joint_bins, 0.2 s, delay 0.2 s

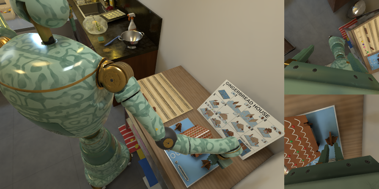R joints -28 43 68 54 74 -103 5, 0 -752 113, -1 0 -100, -71 -70 1, 18. L joints 136 51 -110 117 158 -112 99, 347 223 520, 0 0 -100, 0 -100 0, 110. Torso joints 532. Base. Camera -335 -433 942, 62 16 -77, 29 -96 3

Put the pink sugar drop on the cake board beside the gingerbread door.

129 127 137 136 131 112 136 41 128 128 128 128 128 128 128 255 128 128 128 128
